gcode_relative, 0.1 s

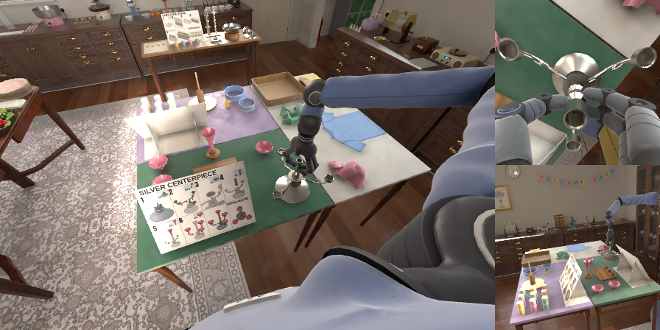R 568 -498 170, 0 -1 -100, -91 -43 1, 21, tips 0 -26 159, 15 18 160, -15 18 160. Base. Head -24 49. Camera 124 -66 877, 60 -25 -76, -41 -91 -2

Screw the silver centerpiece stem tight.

G91 G1 X-0.4 Y-0.1 Z0.0 A0.0 B0.1 C-10.4 S6.4
